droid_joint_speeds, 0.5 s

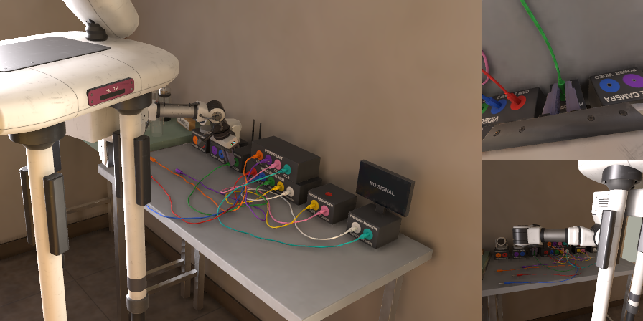R joints -52 87 94 97 -77 -67 -27, 841 6 897, 34 -13 -93, 35 94 0, 12. Torso joints 669. Base. Camera -817 -965 1729, 80 45 -40, 51 -86 6

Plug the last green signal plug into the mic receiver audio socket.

[0.07, -0.01, -0.01, -0.10, -0.01, 0.00, 0.04, 1.00, 0.000, 0.000, 0.000, 0.000]
